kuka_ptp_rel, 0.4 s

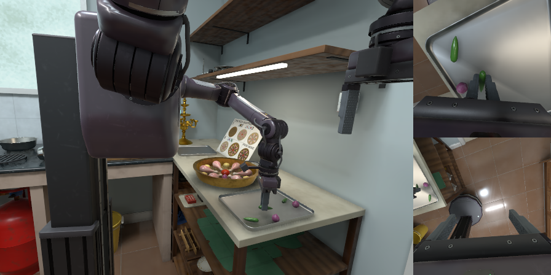R joints -13 139 28 113 -73 46 139, 421 -292 373, 0 0 -100, 0 -100 0, 110. L joints 87 26 -112 93 -67 -4 142, 460 102 35, 0 0 -100, 25 97 0, 13. Torso joints 777. Base. Camera 120 -542 410, 17 97 -19, 99 -16 5

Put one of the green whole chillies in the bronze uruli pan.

R: PTP_REL {A1 -0.23, A2 -0.06, A3 -0.01, A4 0.03, A5 0.17, A6 -0.20, A7 0.12}
L: PTP_REL {A1 1.70, A2 0.81, A3 1.28, A4 1.76, A5 -2.02, A6 1.05, A7 0.90}
L: GRIP(10.4)
SET_torso({t1 1.4})
